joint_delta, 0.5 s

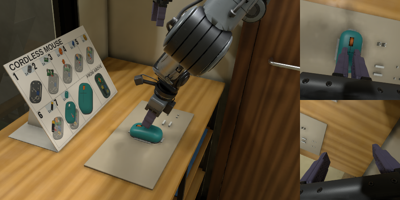R joints 15 0 -7 98 26 -112 130, 501 -207 287, 3 13 -99, 54 -83 -9, 94. L joints 30 40 -87 95 -19 -54 -77, 370 166 66, 36 0 -93, 0 -100 0, 13. Torso joints 701. Base. Camera 67 952 646, 31 -80 -51, -92 -39 5

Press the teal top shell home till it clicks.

L503488500473503514495500 B500500500
